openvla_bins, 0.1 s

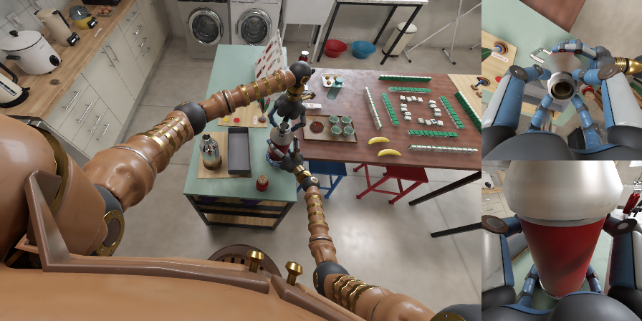R 207 -82 1081, -42 -69 58, 69 17 71, 145, tips 0 -85 179, 78 4 179, 5 81 179, -81 -4 179. L 208 -163 938, 0 51 86, 94 30 -18, 64, tips 0 42 179, 42 0 179, -1 -42 179, -42 0 179. Base. Head 16 59. Camera 980, 0 -51 -86

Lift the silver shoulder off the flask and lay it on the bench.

128 128 128 128 128 128 170 128 128 128 128 128 128 128 128 128 128 128 128 128 128 128 128 138 145 84 128 128 128 128 128 128 128 128 128 128 128 128 128 128 128 128 128
